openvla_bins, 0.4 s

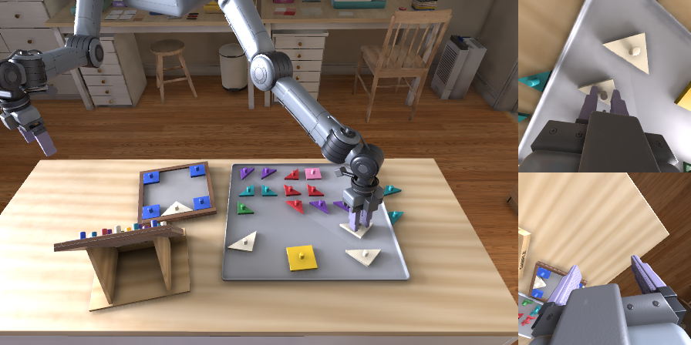R -616 -82 935, 1 73 69, -81 -40 44, 94. L 284 145 940, 8 83 55, -93 26 -26, 27. Camera 788, -1 -72 -69

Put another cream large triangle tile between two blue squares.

128 128 128 128 128 128 255 128 129 129 128 128 128 0
